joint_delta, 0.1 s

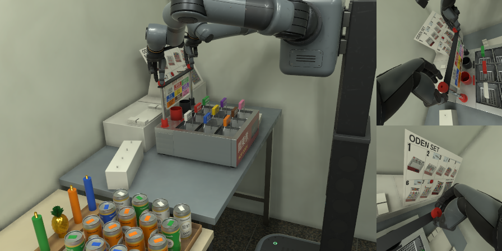R joints 53 53 -58 110 39 -108 113, 592 -211 326, -1 0 -100, 56 -83 0, 21, tips 12 24 123, 25 63 124, 6 62 125, -14 43 57. L joints 94 61 -102 108 88 -30 16, 601 63 331, 0 1 -100, -61 79 1, 39, tips 17 -18 123, 26 -74 124, 6 -74 124, -13 -40 66. Torso joints 786. Base. Camera -80 1285 741, 39 -83 -40, -91 -40 -5

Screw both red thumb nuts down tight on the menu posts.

R500511500508498522464502t504500500i500503500m500502500r500500500 L514512516507526478487499t500500500i500500500m500500500r500500501 B500500500
